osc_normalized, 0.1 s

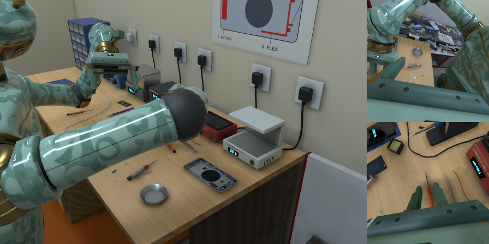R 578 68 34, 2 54 -84, 100 -5 0, 30. L 429 83 232, -16 -84 -52, -98 7 18, 110. Base. Camera 219 -706 529, 42 78 -46, 87 -49 -2

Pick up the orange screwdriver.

[-0.002, 0.002, -0.014, 0.000, 0.000, 0.000, 0.46, 0.000, 0.000, 0.000, 0.000, 0.000, 0.000, -1.00, 0.000, 0.000, 0.000]
